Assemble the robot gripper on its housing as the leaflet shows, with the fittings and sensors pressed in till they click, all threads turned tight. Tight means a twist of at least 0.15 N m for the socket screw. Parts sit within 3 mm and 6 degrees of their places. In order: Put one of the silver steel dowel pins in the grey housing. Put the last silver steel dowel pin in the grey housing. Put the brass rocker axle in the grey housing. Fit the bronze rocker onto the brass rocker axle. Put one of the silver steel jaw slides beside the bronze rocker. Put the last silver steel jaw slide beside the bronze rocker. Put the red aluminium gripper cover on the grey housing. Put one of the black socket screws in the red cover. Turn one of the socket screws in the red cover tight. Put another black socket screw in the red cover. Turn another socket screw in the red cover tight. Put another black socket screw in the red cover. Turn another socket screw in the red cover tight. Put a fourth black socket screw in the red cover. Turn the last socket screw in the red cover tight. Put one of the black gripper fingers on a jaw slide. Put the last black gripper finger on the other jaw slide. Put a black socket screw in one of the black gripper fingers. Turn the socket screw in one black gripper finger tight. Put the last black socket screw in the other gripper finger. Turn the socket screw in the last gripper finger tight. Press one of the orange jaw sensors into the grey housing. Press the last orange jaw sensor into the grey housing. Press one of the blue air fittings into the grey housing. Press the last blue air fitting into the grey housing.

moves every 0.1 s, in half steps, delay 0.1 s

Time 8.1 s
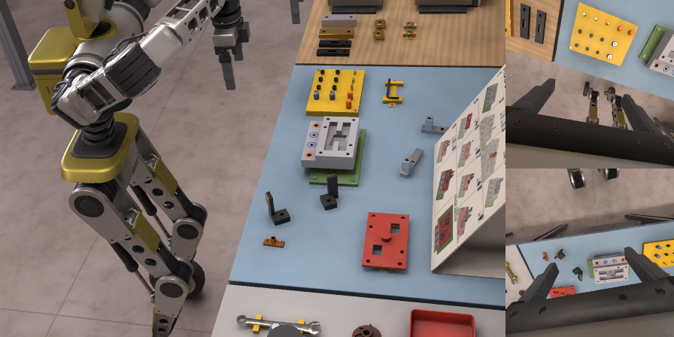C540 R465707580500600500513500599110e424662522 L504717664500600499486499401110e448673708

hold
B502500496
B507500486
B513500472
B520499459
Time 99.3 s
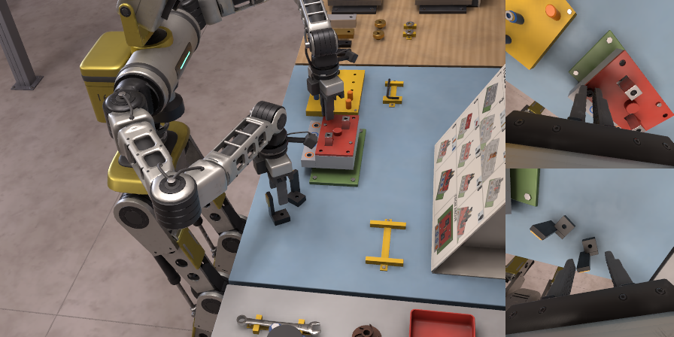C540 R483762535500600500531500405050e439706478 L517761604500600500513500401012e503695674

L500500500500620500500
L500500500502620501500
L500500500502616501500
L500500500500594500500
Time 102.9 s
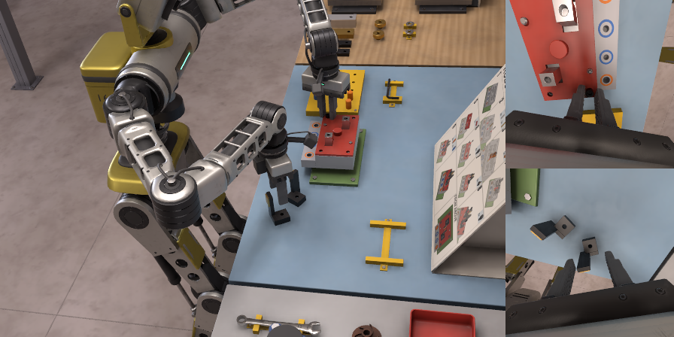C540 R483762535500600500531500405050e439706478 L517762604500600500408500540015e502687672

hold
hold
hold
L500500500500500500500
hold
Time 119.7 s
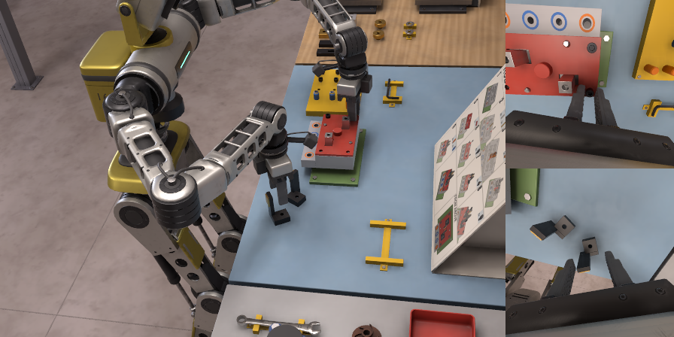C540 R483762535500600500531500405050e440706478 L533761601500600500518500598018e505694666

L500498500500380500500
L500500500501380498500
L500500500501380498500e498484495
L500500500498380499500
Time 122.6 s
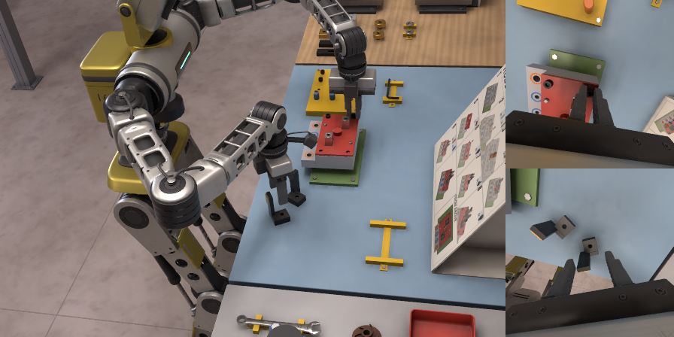C540 R483762535500600500531500405050e439706478 L533761601500600499590500456012e505697667

L500500500502620501500
L500500500500620500500
L500500500500620500500
L500500500502620501500
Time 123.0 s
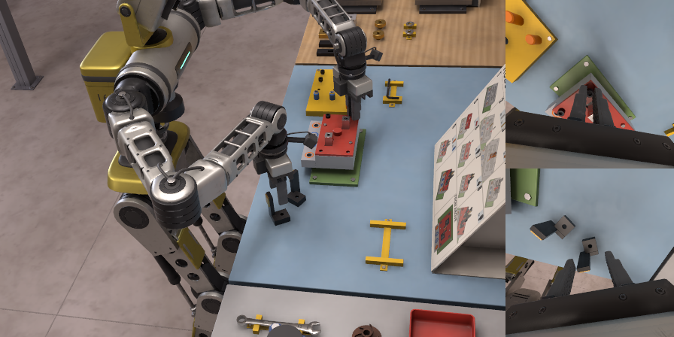C540 R483762535500600500531500405050e439706478 L533761601501600500522499402012e505699667

L500500500502620501500
L500500500499620502500e501500498
L500500500502616501500
L500500500502594501500
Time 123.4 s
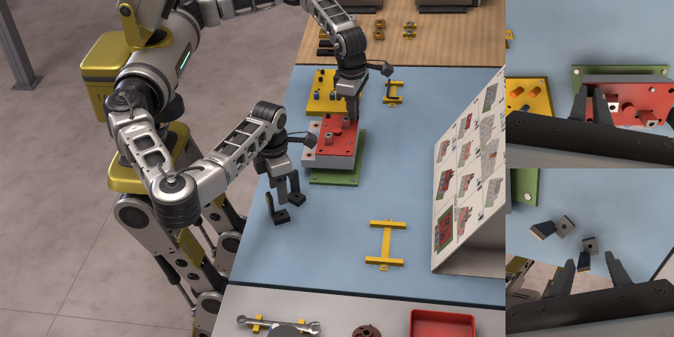C540 R483762535500600500531500405050e439706478 L533761601500600500439500421012e505699667

L500500500500566500510
L500500500500534500506
hold
hold
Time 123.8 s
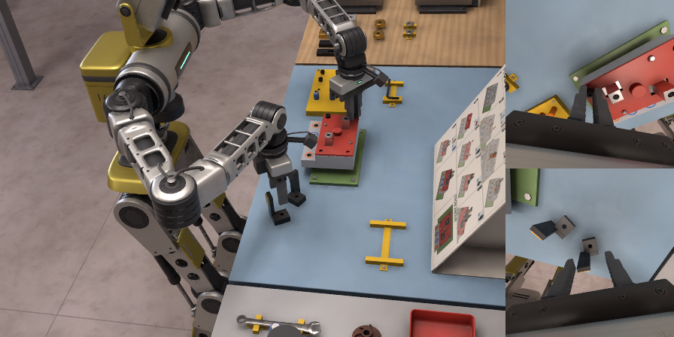C540 R483762535500600500531500405050e439706478 L533761601500600500417500444012e505700667

L500500500500500500500
hold
L500500500500492500500
L500500500500450500500
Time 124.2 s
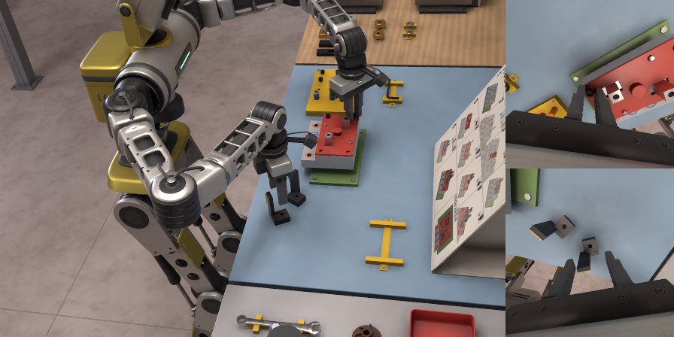C540 R483762535500600500531500405050e439706478 L533761601500600500419500442018e505699667

L500500500500406500500
L500500500500384500500e500494500
L500500500500380500500
L500502500501380498500
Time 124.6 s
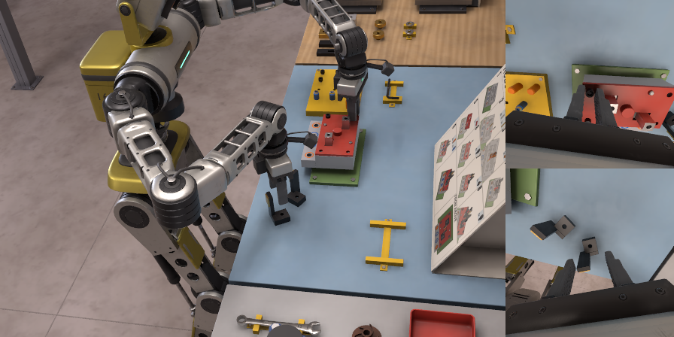C540 R483761535500600500531500405050e439705478 L533761601500600500483500401018e505699666

L500502500501380498500
L500498500498380499500e499488497
L500498500498380499500
L500498500500380500500
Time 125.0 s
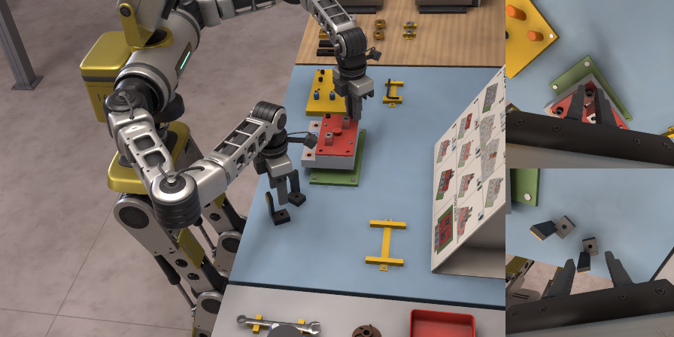C540 R483762535500600500531500405050e440707478 L533761601500600500566500425018e505697666

L500498500500380500500
L500502500501380498500
L500500500501380498500
L500500500498380499500
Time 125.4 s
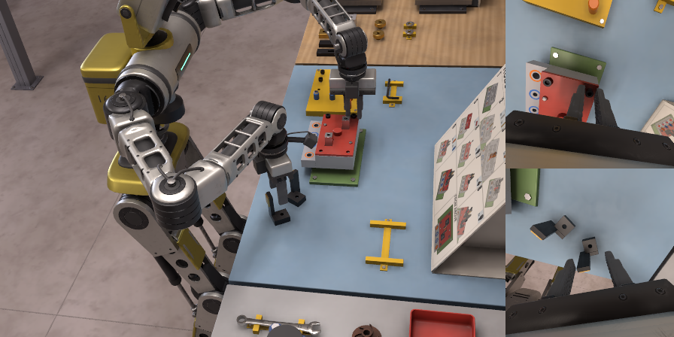C540 R483762535500600500531500405050e439707478 L533761601500600500600500505018e505696666

L500500500498380499500
L500500500500380500500
L500500500500380500500
L500500500501380498500e500486496
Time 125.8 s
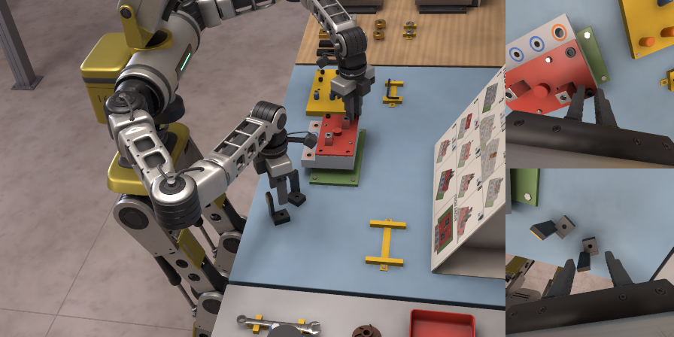C540 R483762535500600500531500405050e440707478 L533761601500600500559500581018e505696666

L500500500501380498500
L500500500500380500500
L500502500498380499500
L500500500500380500500
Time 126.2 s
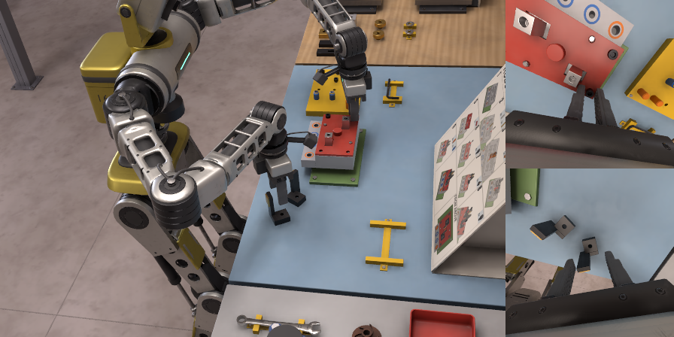C540 R483762535500600500531500405050e440706478 L533761601500600500474500597018e505694666

L500500500500380500500
L500500500501380498500
L500500500501384498500e499488497
L500498500500408500500
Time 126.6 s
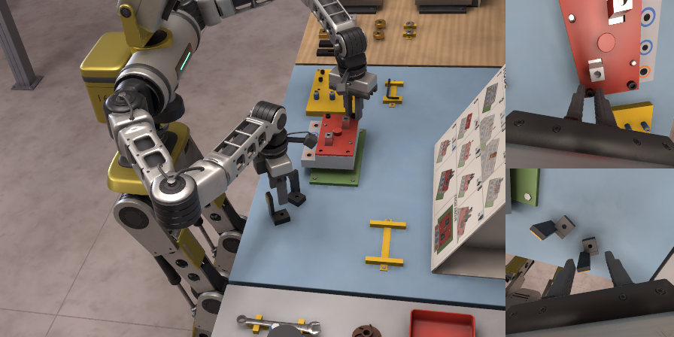C540 R483761535500600500531500405050e440706478 L533761601501600500409500541018e504692665

L500500500500436500482
L500502500500466500500
L500500500500488500500
hold
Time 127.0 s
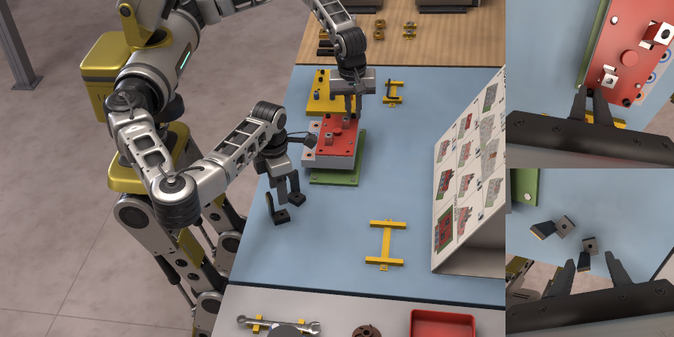C540 R483762535500600500531500405050e439706478 L533761601500600500401500511012e504691665

hold
hold
L501500498500550500500
L501500498500600500500
L501500498499618502500
